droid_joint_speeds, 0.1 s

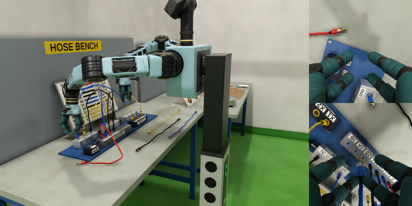R joints 109 23 -114 98 105 -72 -67, 458 -59 240, 1 -2 -100, -73 69 -2, 40, tips 19 -29 131, 19 28 131, -19 10 132, -19 -9 132. L joints 93 45 -113 80 88 -75 -124, 539 315 149, -1 17 -99, 94 34 5, 20, tips 19 18 131, 19 -18 131, -19 -18 131, -19 19 131. Torso joints 835. Base. Camera -324 1145 574, 42 -87 -25, -90 -43 -2

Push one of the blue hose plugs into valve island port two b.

[-0.11, 0.01, -0.11, 0.15, -0.40, 0.42, 0.62, 0.64, 0.000, 0.000, 0.000, 0.000, 0.000, 0.000, 0.000, 0.000, 0.000, 0.000, 0.000, 0.000, 0.16, 0.09, -0.27, 0.58, -0.58, -0.21, -0.24, 0.81, 0.000, 0.000, 0.000, 0.000, 0.000, 0.000, 0.000, 0.000, 0.000, 0.000, 0.000, 0.000, 0.000, 0.000, 0.000, 0.00]
